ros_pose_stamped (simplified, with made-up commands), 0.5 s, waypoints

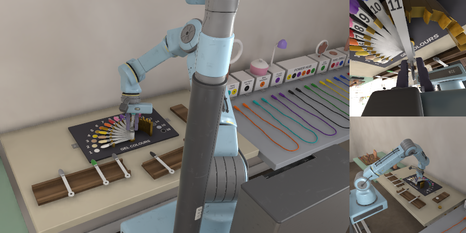R 553 -1 870, -33 18 -93, -48 -88 0, 17. Base. Camera -444 513 1679, 68 -48 -56, -53 -84 8
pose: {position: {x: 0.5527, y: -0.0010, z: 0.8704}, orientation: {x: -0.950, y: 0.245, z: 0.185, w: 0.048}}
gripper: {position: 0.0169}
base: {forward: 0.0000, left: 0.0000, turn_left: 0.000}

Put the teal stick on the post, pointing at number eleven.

pose: {position: {x: 0.5532, y: -0.0012, z: 0.8613}, orientation: {x: -0.951, y: 0.245, z: 0.185, w: 0.048}}
gripper: {position: 0.0000}
base: {forward: 0.0000, left: -0.0001, turn_left: 0.000}
